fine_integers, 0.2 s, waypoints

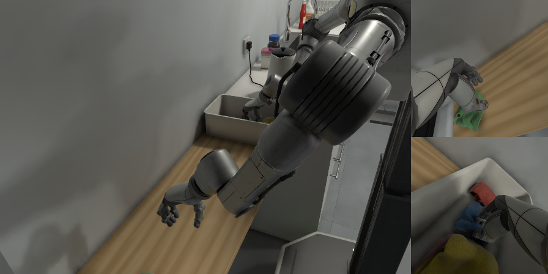R 473 -249 41, -7 1 -100, 100 0 -7, 11, tips 16 36 135, 25 62 135, 7 63 135, -11 58 131. L 450 500 183, 0 0 -100, -100 0 0, 49, tips 13 -18 134, 25 -83 136, 7 -84 136, -11 -84 131. Camera 139 1014 818, 35 -77 -54, -92 -38 -6
47295,-24880,4145,-21802,-21875,628,1106,1597,3552,13525,2491,6232,13548,673,6325,13533,-1128,5759,13082,45041,50036,18309,22247,-22176,-42,4927,1322,-1807,13426,2460,-8344,13572,665,-8363,13559,-1139,-8401,13101

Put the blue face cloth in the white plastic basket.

46994,-24850,4391,-21452,-21515,1383,1115,1597,3552,13426,2491,6632,13548,673,6625,13533,-1128,6859,13082,45063,50012,18327,22252,-22182,-56,4936,1285,-1791,13423,2458,-8352,13571,663,-8368,13555,-1137,-8418,13103
